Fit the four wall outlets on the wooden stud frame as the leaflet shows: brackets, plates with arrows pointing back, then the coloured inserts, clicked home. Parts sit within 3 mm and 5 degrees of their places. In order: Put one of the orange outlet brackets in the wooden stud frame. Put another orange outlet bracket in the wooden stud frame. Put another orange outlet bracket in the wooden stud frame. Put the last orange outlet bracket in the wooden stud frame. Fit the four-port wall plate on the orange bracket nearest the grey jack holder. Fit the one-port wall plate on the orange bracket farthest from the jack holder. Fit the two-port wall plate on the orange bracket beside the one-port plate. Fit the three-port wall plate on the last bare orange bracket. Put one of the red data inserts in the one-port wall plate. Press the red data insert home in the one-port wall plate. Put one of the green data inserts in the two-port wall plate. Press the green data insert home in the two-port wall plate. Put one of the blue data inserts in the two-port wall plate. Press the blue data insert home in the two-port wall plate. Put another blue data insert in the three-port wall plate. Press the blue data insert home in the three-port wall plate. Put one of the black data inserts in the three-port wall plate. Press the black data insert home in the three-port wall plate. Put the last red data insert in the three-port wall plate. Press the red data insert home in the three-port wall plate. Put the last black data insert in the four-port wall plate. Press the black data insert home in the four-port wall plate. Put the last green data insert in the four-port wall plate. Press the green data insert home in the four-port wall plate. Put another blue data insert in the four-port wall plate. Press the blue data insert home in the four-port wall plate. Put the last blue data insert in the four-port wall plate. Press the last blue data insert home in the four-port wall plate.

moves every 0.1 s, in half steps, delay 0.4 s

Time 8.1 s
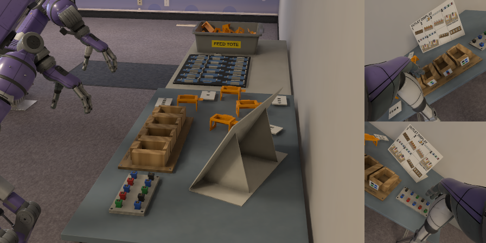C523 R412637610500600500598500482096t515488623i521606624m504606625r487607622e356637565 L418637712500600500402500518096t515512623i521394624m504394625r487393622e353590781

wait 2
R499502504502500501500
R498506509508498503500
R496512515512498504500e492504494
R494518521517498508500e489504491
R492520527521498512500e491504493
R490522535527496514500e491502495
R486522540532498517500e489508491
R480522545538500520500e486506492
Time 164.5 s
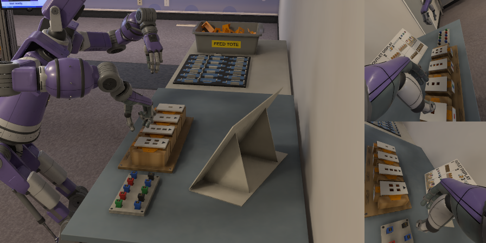C523 R464656612503600505577494564032t515523624i524569626m506570625r490540566e374604577 L468644742500600500461500592048t515485625i524422625m506421625r490460567e421635810

R483556489501462498500t500503500i500498500m500499500 L481468622502464501500
R484556488502460497500t500498501i500502501m500501501r500500501 L482470623500464500500
R484556488502460497500t500500501m500501500 L481470625500466500500
R484556488501462498500 L483472609502470501500
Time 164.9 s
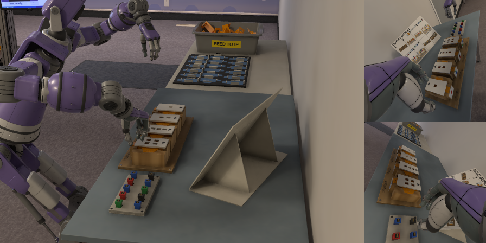C523 R461667610503600507557492582026t515526624i523566625m506567625r490540566e376607576 L464637767500600500440500580048t515485625i524422625m506421625r490460567e402628822

R485556490501468498500t500501500 L489482565502482501500
R489552491501474498500
R494546495498484499500
R497536498
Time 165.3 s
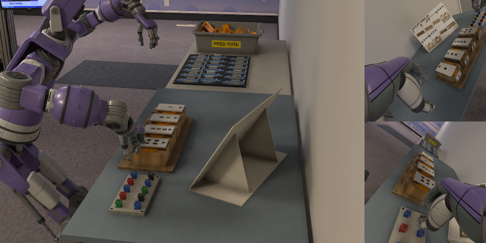C523 R458679608503599510532490594027t515525625i523568626m506568625r490541566e381612576 L460631792501600499422501563048t515485625i524422625m506421625r490460567e383619828

R498520499
R500506500500500500500
R500500500
hold
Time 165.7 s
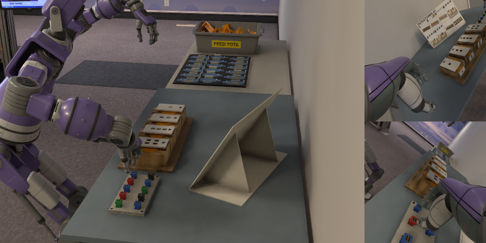C523 R456689606502599511517489598027t515526625i523568626m506568625r490541566e386616576 L459630797500600500419500559048t515485625i524422625m506421625r490460567e378616828

R500504500
R502522501
R503538502
R505544504
R503538502t500501500i500498500
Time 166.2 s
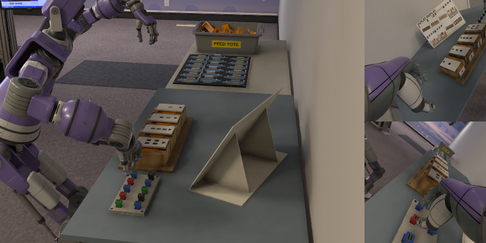C523 R456690606502599510517489598027t515526625i523568626m506568625r490541566e387617576 L459630797500600500419500559048t515485625i524422625m506421625r490460567e378617828

R500528503t500505499i500496499m500498499r500500499
R499516502t500502500i500498500m500498500
hold
hold
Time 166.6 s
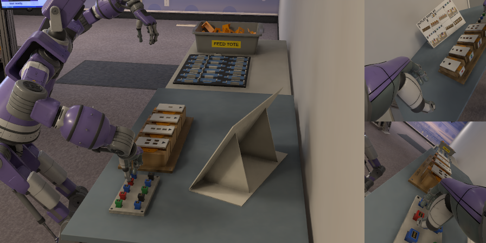C523 R456698607502599511517489598027t515526625i523568626m506568625r490541566e389619576 L459630797500600500419500559048t515485625i524422625m506421625r490460567e378617828

Ri500498500r500500501
Rt500505500i500494500m500495500
Ri500494500
Rt500505500i500493500m500495500
Rt500500499i500498499m500495500
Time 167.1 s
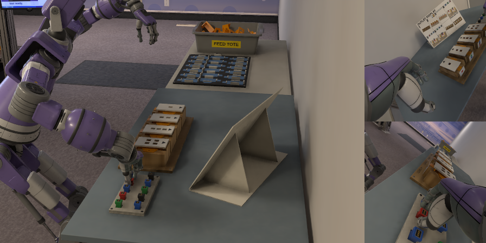C523 R456701607502599510517489598023t515528625i523566626m506566625r490541566e391621576 L459630797500600500419500559048t515485625i524422625m506421625r490460567e378617828

R500494500t500503499i500497499m500499500
R500484500t501509498i500496499m500498499r500500498
R500468500t501514497i499495499m500497498r500500497
R500454500i499494498m500496498
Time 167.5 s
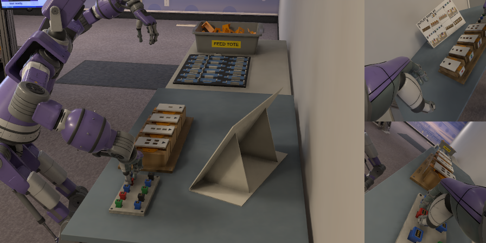C523 R456700607502599510517489598015t515531625i524560626m506562626r490541566e391621576 L459630797500600500419500559048t515485625i524422625m506421625r490460567e378617828

R500460500t501513496i498492497m499494497r500500497
R500480500r500500497
hold
Rm500495498r500500497
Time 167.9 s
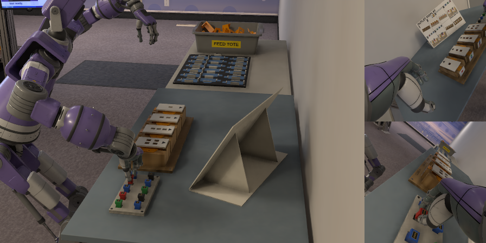C523 R456696607502599510517489598013t515533625i524560626m507561625r490541564e389619576 L459630797500600500419500559048t515485625i524422625m506421625r490460567e378617828

hold
hold
R502468501r500501497
R501436506
R506422525502500501500
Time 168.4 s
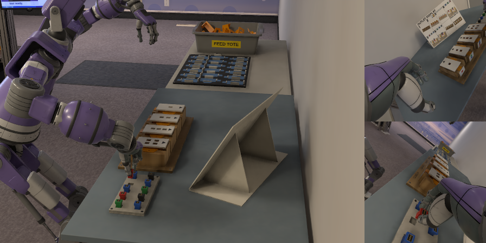C523 R456692607502599510517489598012t515533625i523559626m506561625r490541560e388618576 L459630797500600500419500559048t515485625i524422625m506421625r490460567e378617828

R512432550503500502500r500501499
R520460579505500504500
R525482598505500504500
R528494611506500505500
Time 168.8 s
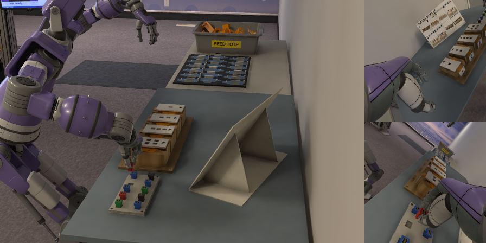C523 R456684608502599510517489598012t515533625i523559626m506561625r490542557e386616576 L459630797500600500419500559048t515485625i524422625m506421625r490460567e378617828

R528496611508500503500
R526496609508500503500
R526496609508500503500e562534518
R526496612506500502500
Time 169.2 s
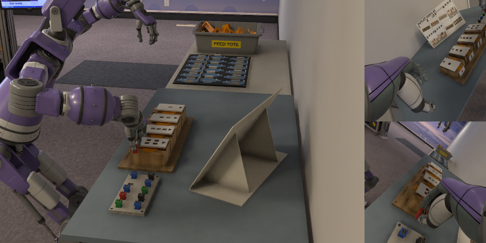C523 R460676625499599513517487598012t515533624i523559626m506561625r490542556e389617576 L459630797500600500419500559048t515485625i524422625m506421625r490460567e378617828

R528498611506500502500
R526498612506500505500
R526496609506502505500
R528496611506502502500e575524546
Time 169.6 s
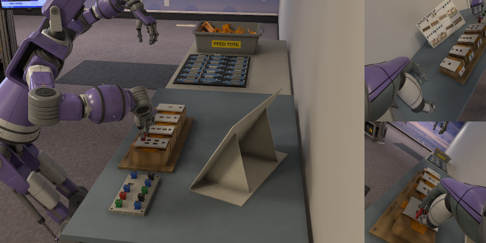C523 R466676647496598518518483597012t515533625i523559626m506561625r490542556e401625579 L459630797500600500419500559048t515485625i524422625m506421625r490460567e378617828

R526498609506500502500
R526496607508500503500
R526498609508500503500
R528498611506502502500
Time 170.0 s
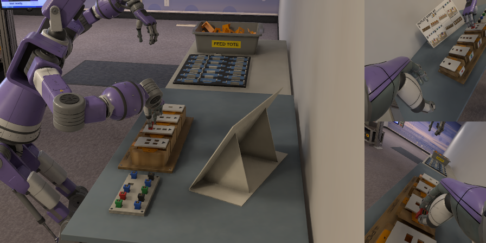C523 R471675670493597521519480596012t515533624i523559626m506561625r490542556e416633586 L459630797500600500419500559048t515485625i524422625m506421625r490460567e378616828

R526496609506502502500e563514575
R526496609508500503500e559508577
R527498608508500503500
R526498607506500502500
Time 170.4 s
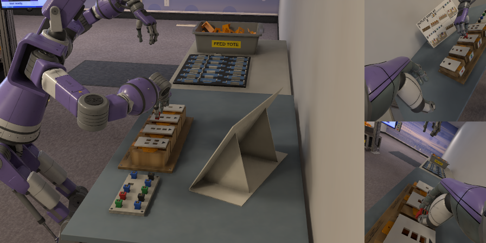C523 R477675692491596525519477595012t515533624i523559626m506561625r490542556e431637598 L459630797500600500419500559048t515485625i524422625m506421625r490460567e379617828

R526496609506502502500
R527498608506502502500
R527502602506502502500e530504595
R521522577504500501500e516512574
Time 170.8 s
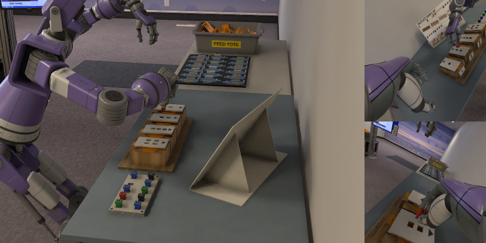C523 R482674715488595530520473594012t515533625i523559626m506561625r490542556e444640614 L459630797500600500419500559048t515485625i524422625m506421625r490460567e379617828

R513542545e504518544
R505540517
hold
hold
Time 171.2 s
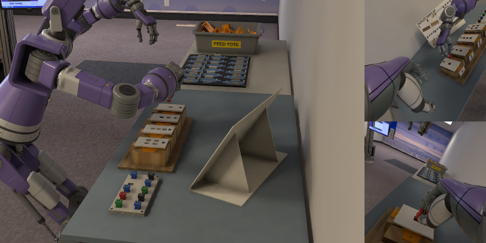C523 R487674737486593533521470593012t515533624i523559626m506561625r490542556e452642633 L459630797500600500419500559048t515485625i524422625m506421625r490460567e379617828

hold
R500506500492504504500
R502512501487504507500
R500512503488504506500
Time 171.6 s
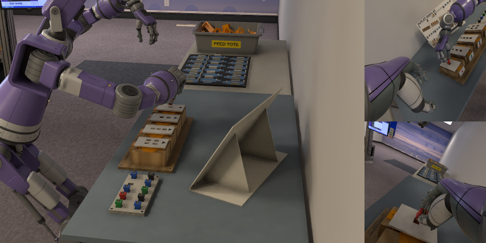C523 R488679741486593534521470593012t515533624i523559626m506561625r490542556e452644640 L459630797500600500419500559048t515485625i524422625m506421625r490460567e379617828

R500510500
R501504498
R504502495
hold
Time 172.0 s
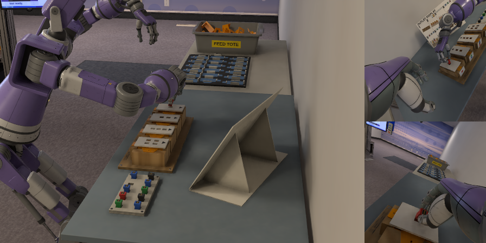C523 R488681740483594528524476594012t515533624i523559626m506561625r490542556e453643641 L459630797500600500419500559048t515485625i524422625m506421625r490460567e378617828

R501502498498500499500
R499504502491500493500
R495504506480500487500
R493508509475498483500
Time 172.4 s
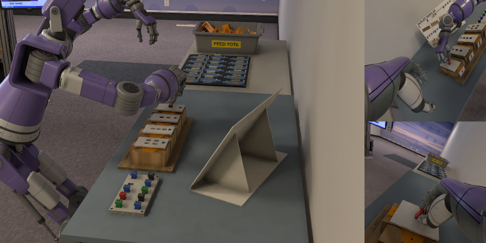C523 R488682740483595527524477594012t515533624i523559626m506561625r490542556e453643641 L459630797500600500419500559048t515485625i524422625m506421625r490460567e378617828

R493510509475500483500
R494514508477500484500
R495518506480500487500
R496510505489500491500
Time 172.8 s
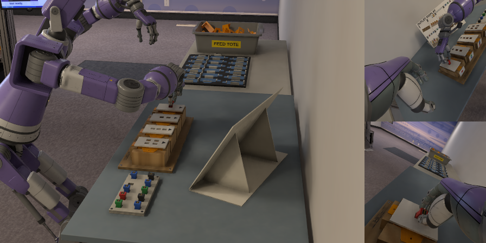C523 R488682741489598519523484596012t515533624i523559626m506561625r490542556e454640642 L459630797500600500419500559048t515485625i524422625m506421625r490460567e378617828

hold
hold
L500500500
Rt501509497i499494498m500496499r500501500
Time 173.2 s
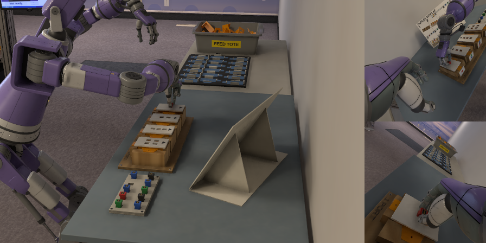C523 R487685742499600504522496598012t515533624i523560626m506561625r490542556e456635647 L459630797500600500419500559048t515485625i524422625m506421625r490460567e378617828

Rt500503499i500498499m500499499r500501500
Rt500499500i500501500m500501500r500499500
Rt500499500i500502500r500499500
Rt500499500i500502500m500502500
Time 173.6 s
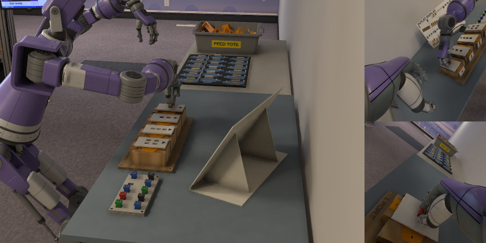C523 R487685742500600504522496598012t515533624i523560626m506561625r490542556e456634647 L459630797500600500419500559048t515485625i524422625m506421625r490460567e378617828

Rt500498500i500502500m500503500
Rt500495500i500507500m500506500r500500502
Ri500506500r500499505
Rm500502500r500499505
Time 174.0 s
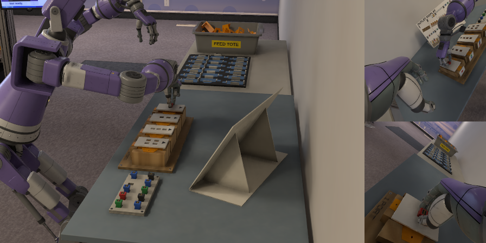C523 R487685742500600504522496598016t515531624i524562626m506562625r490542556e456634647 L459630797500600500419500559048t515485625i524422625m506421625r490460567e378617828

Rr500499506
R500498500r500499505
R500484500497496500500
R499472504493492499500
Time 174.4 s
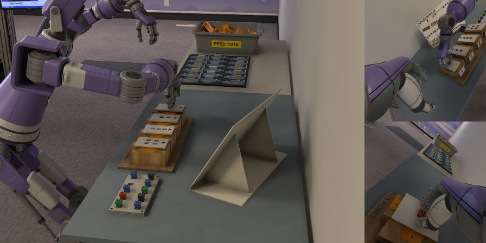C523 R487685742500600504522496598026t515527624i524568626m506568625r490541559e456634647 L459630797500600500419500559048t515485625i524422625m506421625r490460567e378617828

R501476521i500499500r500500501
R503490535e504484541
R503506528
R501512511
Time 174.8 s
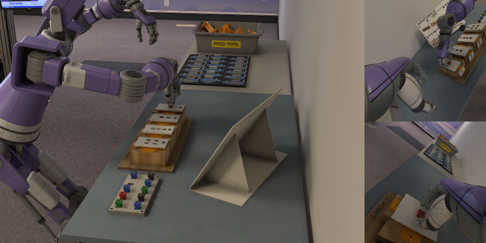C523 R487683742500600503520498598027t515526624i524568626m506567625r490540565e456634648 L459630797500600500419500559048t515485625i524422625m506421625r490460567e378617828

R500516500
R501514498
R500512500
R500510500
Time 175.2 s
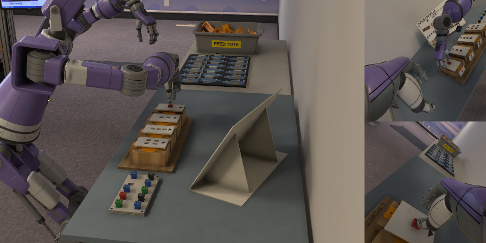C523 R488682747500600500518500598026t515526624i524567626m506567625r490540566e457630654 L459630797500600500419500559048t515485625i524422625m506421625r490460567e378616828

R500510500
hold
hold
R497496490
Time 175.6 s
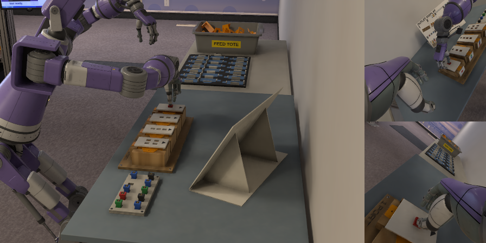C523 R488684747500600501519499598027t515526624i524567626m506567625r490540566e457632654 L459630797500600500419500559048t515485625i524422625m506421625r490460567e378616828

R496482479500498500500
R495468473
R496466476
R495478486
R499492494
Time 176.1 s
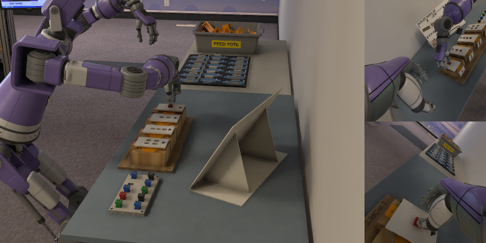C523 R487684746500600500518500598026t515526624i524567626m506567625r490540566e457632654 L459630797500600500419500559048t515485625i524422625m506421625r490460567e378616828

hold
hold
R505510519
R507522536
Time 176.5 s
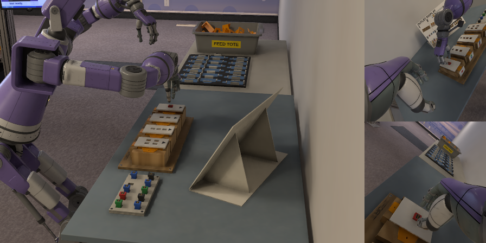C523 R487678742501600500518499598027t515526624i524567626m506567625r490540566e457630649 L459630797500600500419500559048t515485625i524422625m506421625r490460567e378616828

R505526532499500502500
R503522512
R502514501
R500514500
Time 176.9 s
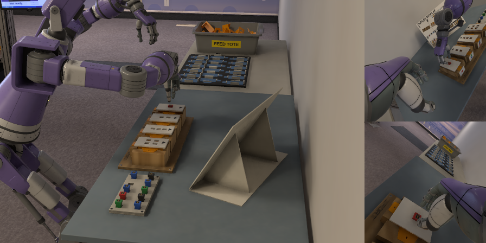C523 R487678742501600500518499598027t515526624i524567626m506567625r490540566e457630650 L459630797500600500419500559048t515485625i524422625m506421625r490460567e378616828

R500516500
R500516500
R501516498
hold
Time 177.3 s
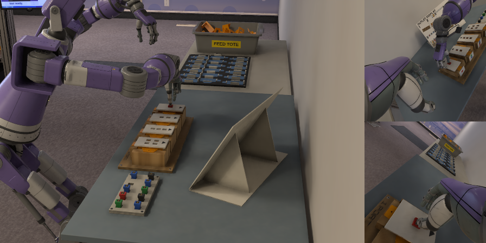C523 R488683747500600500518500598027t515526624i524567626m506567625r490540566e457632655 L459630797500600500419500559048t515485625i524422625m506421625r490460567e378616828

hold
R499500489
R496484479e504486472
R495468473
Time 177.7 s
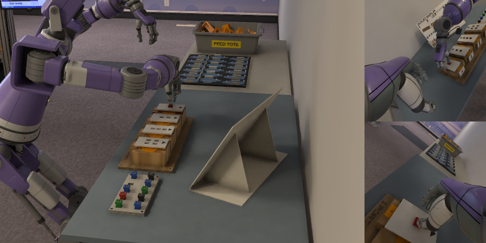C523 R488684747500600500518500598027t515525624i524567626m506567625r490540566e456633655 L459630797500600500419500559048t515485625i524422625m506421625r490460567e378616828

R496462476
R497474485
hold
hold
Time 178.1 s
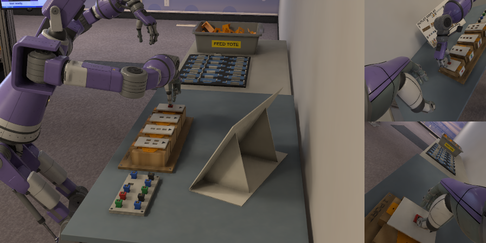C523 R487682744500600500518500598026t515526624i524567626m506567625r490540566e457632653 L459630797500600500419500559048t515485625i524422625m506421625r490460567e378616828

hold
hold
hold
R502512520
R504524537
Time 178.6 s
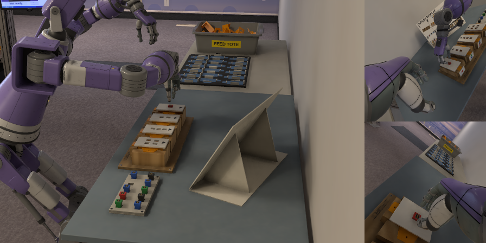C523 R487678742500600500518500598026t515526624i524567626m506567625r490540566e457629649 L459630797500600500419500559048t515485625i524422625m506421625r490460567e378617828

R502526532
R503520512
R502516501
R501516498
R500516500
